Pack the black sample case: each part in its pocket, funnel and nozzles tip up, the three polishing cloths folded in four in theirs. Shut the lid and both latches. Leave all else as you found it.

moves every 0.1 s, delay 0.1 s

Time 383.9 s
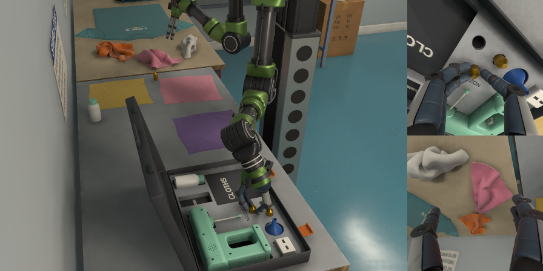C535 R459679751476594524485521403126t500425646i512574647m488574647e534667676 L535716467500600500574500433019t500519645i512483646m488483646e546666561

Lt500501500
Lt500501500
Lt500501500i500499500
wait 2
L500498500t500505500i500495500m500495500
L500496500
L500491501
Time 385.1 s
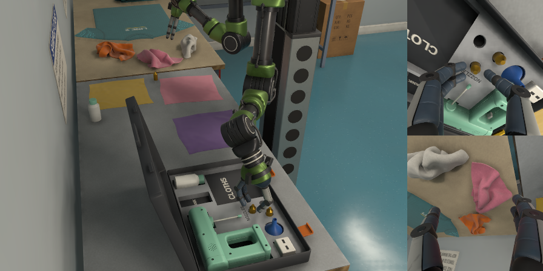C535 R459679751476594524485521403126t500425646i512574647m488574647e534667676 L535711467499600500575501434031t500525645i512476646m488476646e546666561

L481478520499494506500
L473480527499492509500
L466483534499490511500
L461486539499489513500
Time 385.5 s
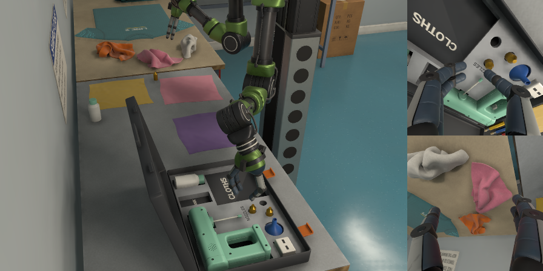C535 R459679751476594524485521403126t500425646i512574647m488574647e534667676 L528705474492600498579505439031t500525645i512476646m488476646e546666564

L458489544499488514500
L456491546500487515500
L455492548500487515500
L455494549501486515500
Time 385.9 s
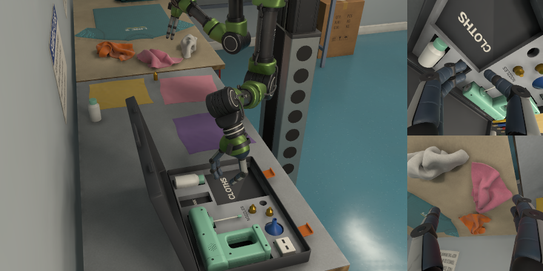C535 R459679751476594524485521403126t500425646i512574647m488574647e534667676 L514701487478597494585516450031t500525645i512476646m488476646e548667572

L455496550501486515500
L456498550501486515500
L457501551502486515500
L459504552503486515500
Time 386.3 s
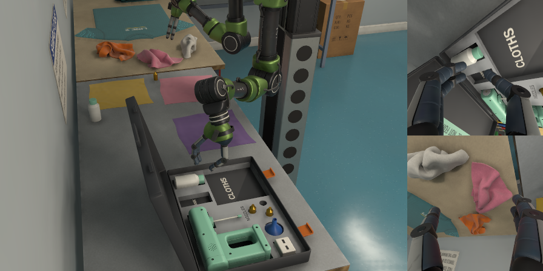C535 R459679751476594524485521403126t500425646i512574647m488574647e534667676 L498700502464593489588530463031t500525645i512476646m488476646e553667579

L460506553504486514500
L462508554505485514500
L463510555505485513500
L466512556506485512500
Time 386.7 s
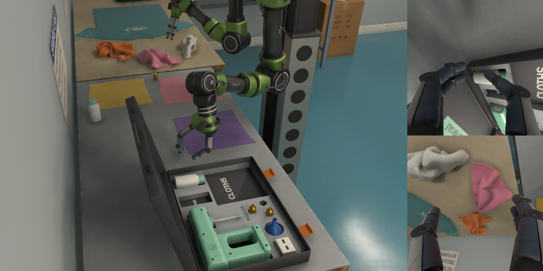C535 R459679751476594524485521403126t500425646i512574647m488574647e534667676 L485702519452587485587544478031t500525645i512476646m488476646e560666583

L467513557507485510500
L470513559508484509500
L471512560509484508500
L474511561510484507500
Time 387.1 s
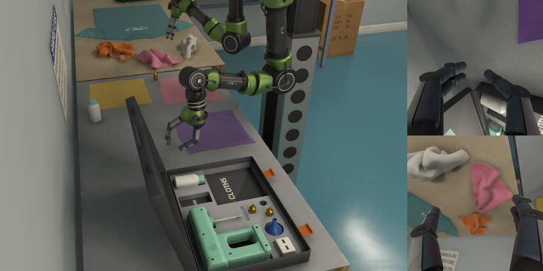C535 R459679751476594524485521403126t500425646i512574647m488574647e534667676 L474706537446582481584554496031t500525645i512476646m488476646e566665582

L475510562510484506500
L477509563510483504500
L478508564510483503500
L479506565511483502500
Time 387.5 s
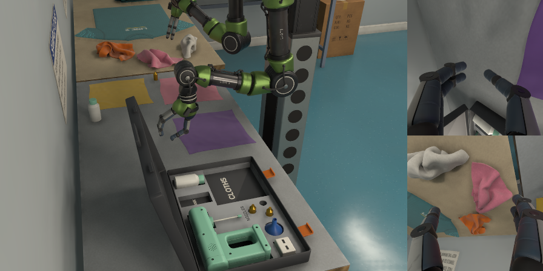C535 R459679751476594524485521403126t500425646i512574647m488574647e534667676 L465709556445581479579559517031t500525645i512476646m488476646e567665577

L480504565511483501500
L481503566511482500500
L482502566511482499500
L483500567511482498500
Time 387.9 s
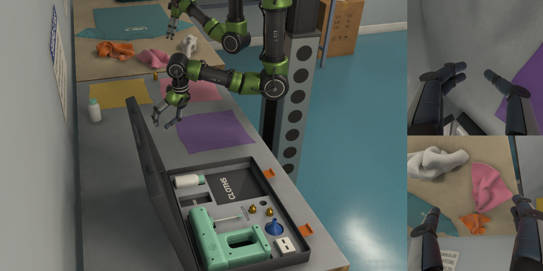C535 R459679751476594524485521403126t500425646i512574647m488574647e534667676 L458710576448582477573557538031t500525645i512476646m488476646e561666573

L484499567511483497500
L485499568511483497500
L485498567511482496500
L486497568510482496500
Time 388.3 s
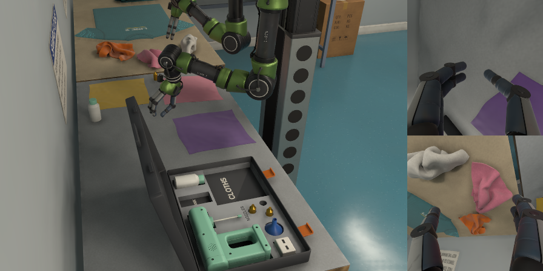C535 R459679751476594524485521403126t500425646i512574647m488574647e534667676 L453710597455586476565550558031t500525645i512476646m488476646e549667574

L487496567510482496500
L488496568510482495500
L489496567510482495500
L489495567510482495500
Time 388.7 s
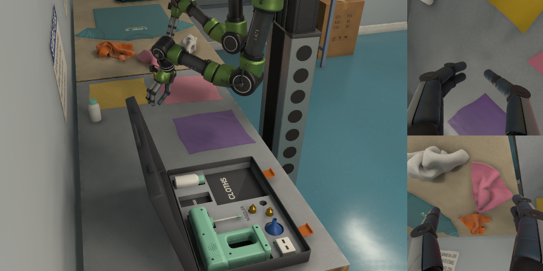C535 R458679751476594524485521403126t500425646i512574647m488574647e534667676 L448709619464590477553540574031t500525645i512476646m488476646e537666580

L490494567510482495500
L490493567510482494500
L491493567510481494500
L491493566510481494500
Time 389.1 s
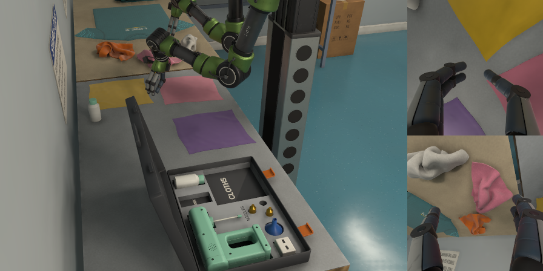C535 R459679751476594524485521403126t500425646i512574647m488574647e534667676 L445708640474594480539530587031t500525645i512476646m488476646e526663589

L492493566510481494500
L493492566510482494500
L494492566510482494500
L495492566510481494500
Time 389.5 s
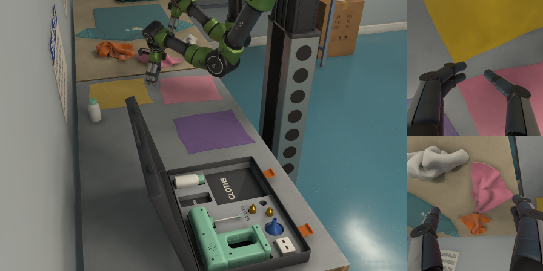C535 R458679751476594524485521403126t500425646i512574647m488574647e534666676 L442706661484598485521518596031t500525645i512476646m488476646e516657599

L495492565509481494500
L496494563509482494500
L497496559509483494500
L498501551508486495500
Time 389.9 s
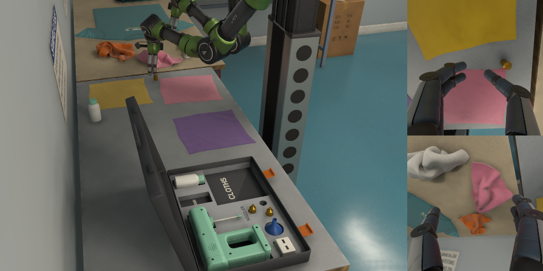C535 R459679751476594524485521403126t500425646i512574647m488574647e534666676 L440704682494599492502508600031t500525645i512476646m488476646e508650610

L499505542507488496500
L499510531505491498500
L500513521504493499500
L501514512
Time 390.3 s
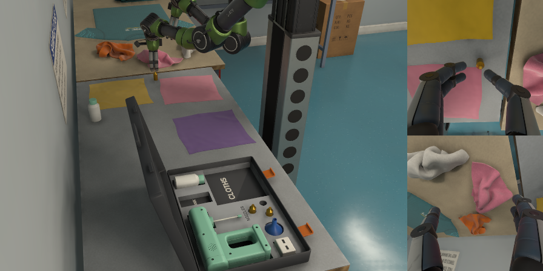C535 R459679751476594524485521403126t500425646i512574647m488574647e534666676 L439707696499600498489502599031t500525645i512476646m488476646e503642619

L501514505
L501511501
L501508500
hold
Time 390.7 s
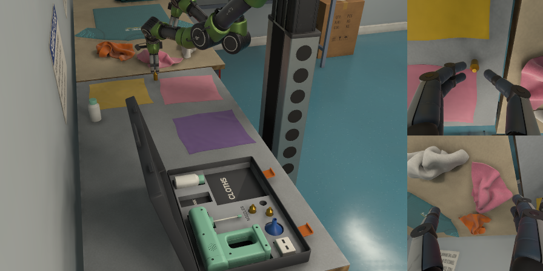C535 R459679751476594524485521403126t500425646i512574647m488574647e534666676 L439711698500600499486501599031t500525645i512476646m488476646e502640621

hold
L501500499
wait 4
L501499498
hold
hold
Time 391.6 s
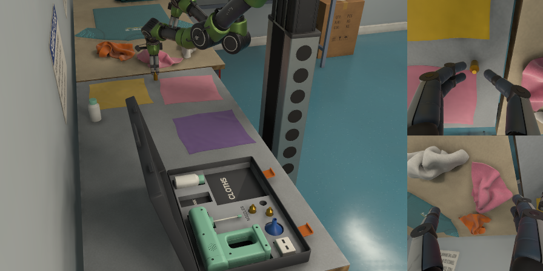C535 R459679751476594524485521403126t500425646i512574647m488574647e534666676 L439712698499600500486500599031t500525645i512476646m488476646e502640621

hold
L502500499t500497500i500503500m500503500
L502501500t500498500i500502500m500502500
L502504500i500502500m500502500
L502506501501500499500t500497500i500502500m500503500
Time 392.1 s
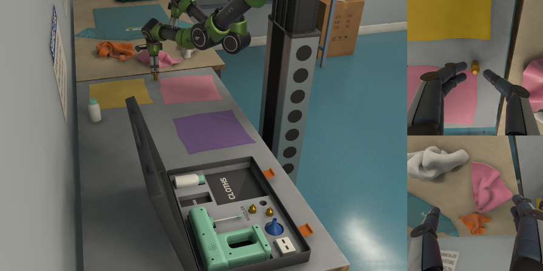C535 R459679751476594524485521403126t500425646i512574647m488574647e534666676 L439712698499600500486500599028t500523645i512478646m488478646e502640621

L502508501t500501500i500499500m500500501
L502508500t500496499i500503499m500503499
L502509500t500501500i500500501m500499500
L502509499i500500501m500500499
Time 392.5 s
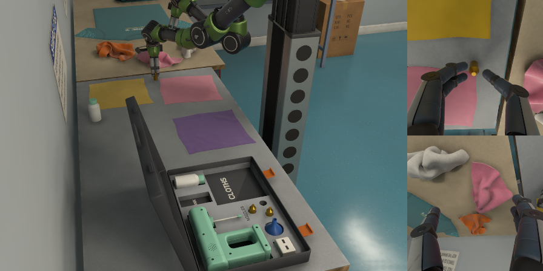C535 R459679751476594524485521403126t500425646i512574647m488574647e534666676 L439715698500600500486500599026t500522645i512479646m488479647e502639622

L501507499m500499501
L501505500
hold
hold
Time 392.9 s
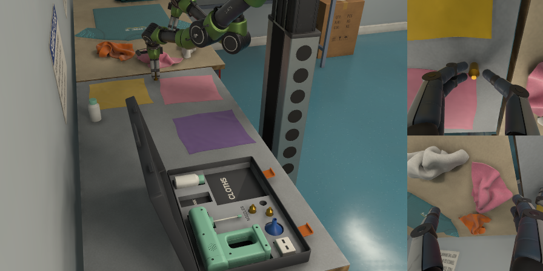C535 R459679751476594524485521403126t500425646i512574647m488574647e534666676 L439717698500600500486500599026t500522645i512479647m488479647e501638622

hold
hold
Lt500496501i500506500m500506500
hold
Lt500496500i500506499m500507499
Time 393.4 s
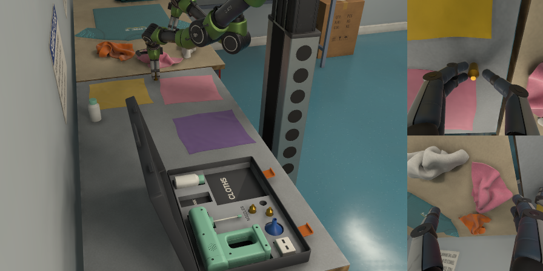C535 R459679751476594524485521403126t500425646i512574647m488574647e534666676 L439718699500600500486500599022t500521646i512481647m488481647e501638623

Lt500494500i500506500m500507500
Lt500494500i500506500m500506500
Lt500495500i500505500m500506500
Lt500497498i500503498m500503498
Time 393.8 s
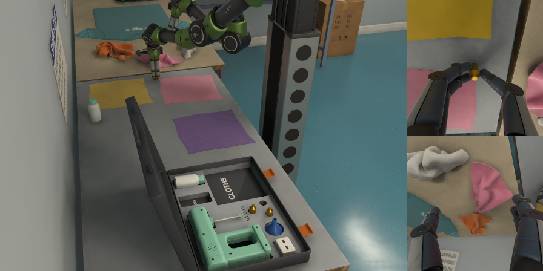C535 R459679751476594524485521403126t500425646i512574647m488574647e534666676 L439718699500600500486500599012t500516646i512486648m488487648e501638623

Lt500494497i500506497m500506497
Lt500489495i500509496m500508496
hold
Lm500508497
